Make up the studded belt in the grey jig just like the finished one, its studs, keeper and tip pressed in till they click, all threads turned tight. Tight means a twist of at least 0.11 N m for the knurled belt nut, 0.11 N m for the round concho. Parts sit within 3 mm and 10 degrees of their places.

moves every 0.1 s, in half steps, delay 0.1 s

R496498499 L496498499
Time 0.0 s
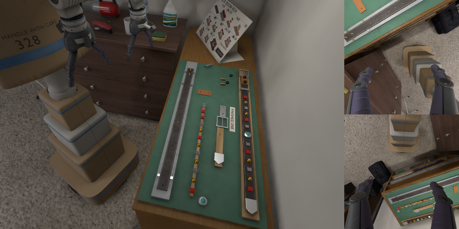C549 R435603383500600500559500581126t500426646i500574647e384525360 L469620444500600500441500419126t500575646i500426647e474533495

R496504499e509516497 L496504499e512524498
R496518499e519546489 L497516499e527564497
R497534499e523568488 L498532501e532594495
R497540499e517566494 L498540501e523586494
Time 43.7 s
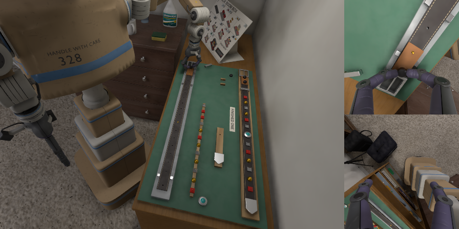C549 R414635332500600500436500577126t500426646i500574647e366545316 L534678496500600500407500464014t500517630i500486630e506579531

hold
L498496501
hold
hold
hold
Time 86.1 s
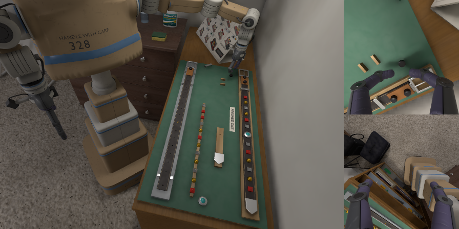C549 R406635357500600500446500584126t500426646i500574647e356545347 L596676489500600500566500575028t500523630i500478631e547590501

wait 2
L494496502
hold
L494496502
hold
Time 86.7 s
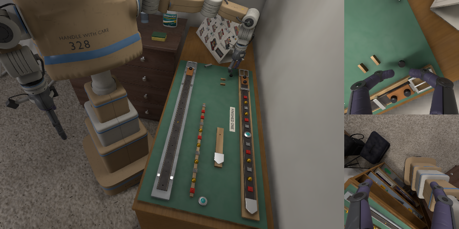C549 R406635357500600500446500584126t500426646i500574647e356545347 L596676490500600500566500575028t500523630i500478631e547590501

hold
hold
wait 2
L494510499
L494522499
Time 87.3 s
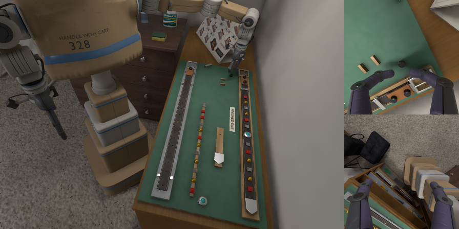C549 R406635357500600500446500584126t500426646i500574647e356545347 L596676490500600500566500575028t500523630i500478631e547590502

L497528500
L497526500
L496522501
L496518501
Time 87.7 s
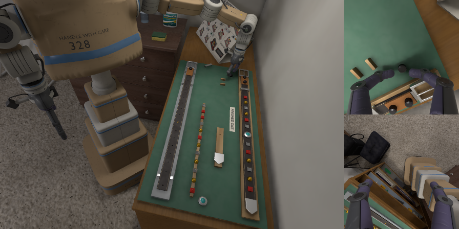C549 R406635357500600500446500584126t500426646i500574647e356545347 L596683489500600500566500575028t500523630i500478631e547593499

L496516501
L496514498
L496506501
L496500501
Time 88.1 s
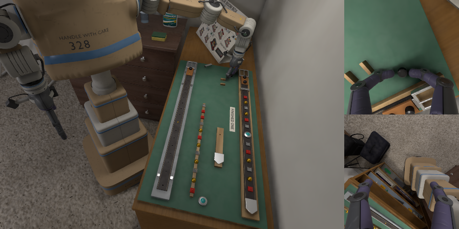C549 R406635357501600500446500584126t500426646i500574647e355545347 L596686489500600500566500575028t500523630i500478630e547595497

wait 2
L496498501t500495500i500505500
L496496501
hold
Lt500497500i500504500
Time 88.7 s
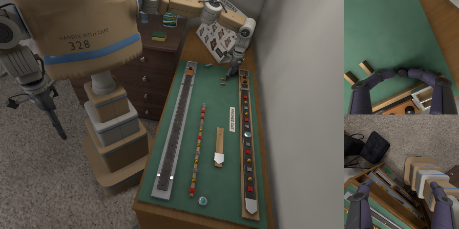C549 R406635357500600500446500584126t500426646i500574647e356545347 L596686489500600500566500575022t500519630i500481630e547595497

Li500504500
Lt500497500i500504500
Lt500502500i500500501
Lt500500499i500502499
Lt500498499i500504498
Lt500497499
L496494501t500497499i500505498
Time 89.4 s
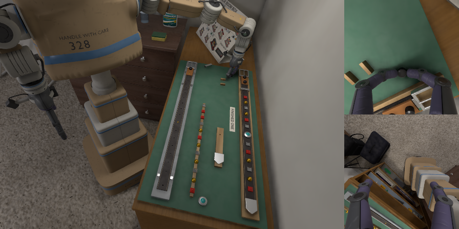C549 R406635357500600500446500584126t500426646i500574647e356545347 L596686489500600500566500575016t500518629i500485630e547595497

L496488501t500497499
L496482501
L496476501
L494470499t500497499
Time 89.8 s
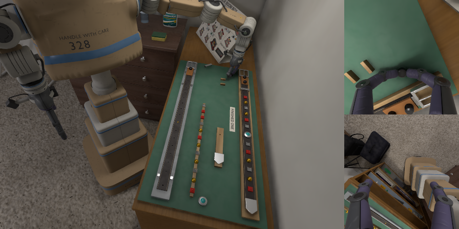C549 R406635357500600500446500584126t500426646i500574647e356545347 L596685489500600500566500575014t500517630i500486630e547594498

L494468499
L494468502
L496468501
L496470501
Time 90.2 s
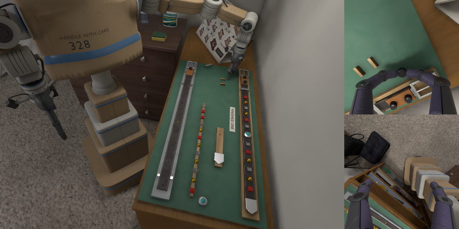C549 R406635357500600500446500584126t500426646i500574647e356545347 L596679489500600500566500575014t500517630i500486630e547591501

L494480499
hold
hold
hold
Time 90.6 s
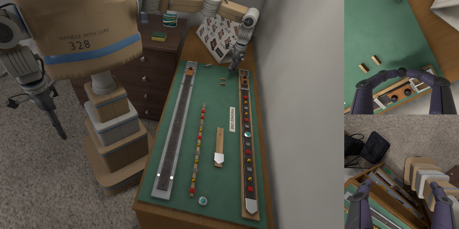C549 R406635357500600500446500584126t500426646i500574647e356545347 L595675489500600500566500575014t500517630i500486630e547589502

hold
L495496497
L488496492
L474496478
L458496462
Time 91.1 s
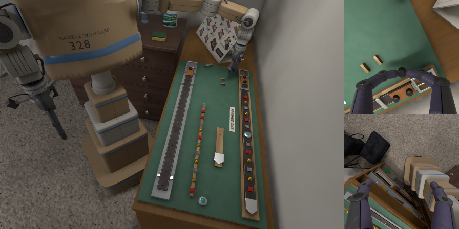C549 R406635357500600500446500584126t500426646i500574647e356545347 L594675488500600500566500575014t500517630i500486630e547589503

L443496444
L431496433
L427498428
L424498425
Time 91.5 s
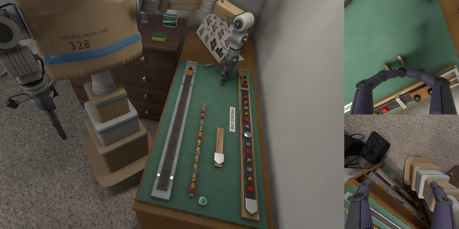C549 R406635357500600500446500584126t500426646i500574647e356545347 L582675475501600501566499575014t500517630i500486630e545588509

L424496425
L422496425e508504470
L426498427e511498460
L427496425e512494451
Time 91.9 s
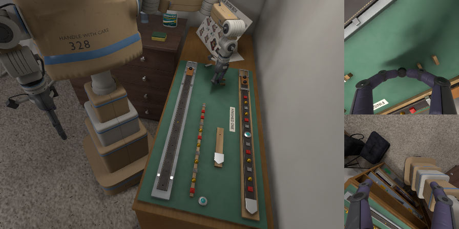C549 R406635357500600500446500584126t500426646i500574647e356545347 L566675459501600500566499575014t500517630i500486630e546589505

L426496427e511496441
L426496427e509494435
L424498425e507488424
L427498428e503480417
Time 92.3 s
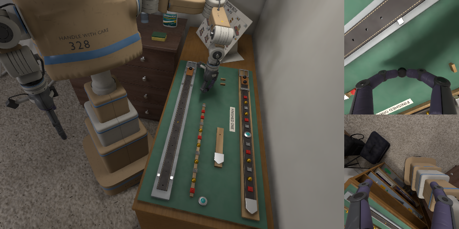C549 R406635357500600500446500584126t500426646i500574647e356545347 L552675444501600500566499575014t500517630i500486630e548588493

L426496427e498474410
L431496433e492474415
L441496442e487482422
L453496453
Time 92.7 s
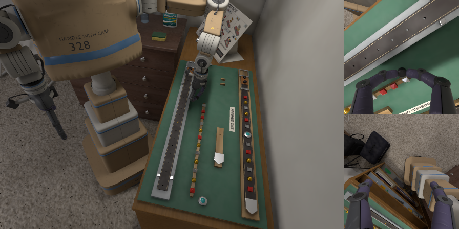C549 R406635357500600500446500584126t500426646i500574647e356545347 L535675427500600500567499575014t500517630i500486630e548583475

L470498473
L484498487
L493496495
hold
